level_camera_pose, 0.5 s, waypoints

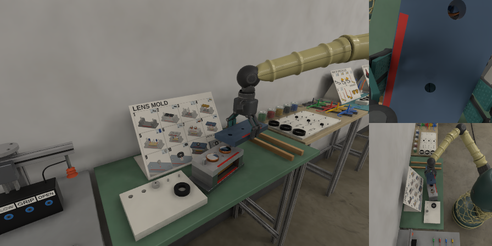R 241 339 703, 0 100 0, -63 0 77, 100. Camera 475, -1 38 92, 100 2 0
R560585426500600500437500577100

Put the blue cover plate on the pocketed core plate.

R535583404499600500432499574088
